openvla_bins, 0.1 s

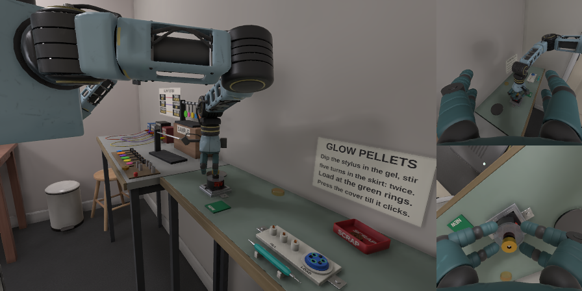R -28 95 741, -2 97 23, 0 -23 97, 29, tips 19 -23 109, 19 23 109, -19 23 109, -19 -23 109. L -221 -260 826, 88 24 -41, -46 23 -86, 112, tips 19 66 131, 19 -66 131, -19 -66 131, -19 66 131. Base. Camera 316, 2 -97 -22

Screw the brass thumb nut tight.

128 128 128 128 128 128 67 128 128 128 128 128 128 128 128 128 128 128 128 128 128 128 128 128 128 255 128 128 128 128 128 128 128 128 128 128 128 128 128 128 128
